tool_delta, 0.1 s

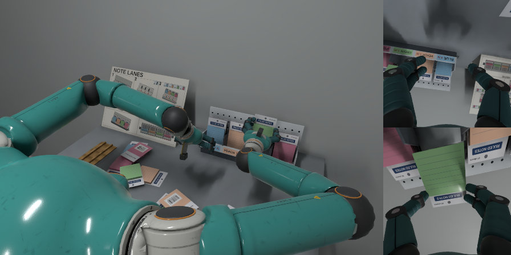R 258 505 790, 42 8 91, -89 -16 42, 69, tips 0 -45 145, 12 42 146, -12 41 147. L 17 545 731, 28 79 55, -93 8 35, 82, tips 0 50 145, 12 -48 147, -12 -49 147. Base. Camera 690, 0 54 84, 100 1 0

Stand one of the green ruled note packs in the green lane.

R507503519499494498485t500511499i500490499m500490499 L500500500500500500501t500501500m500499500
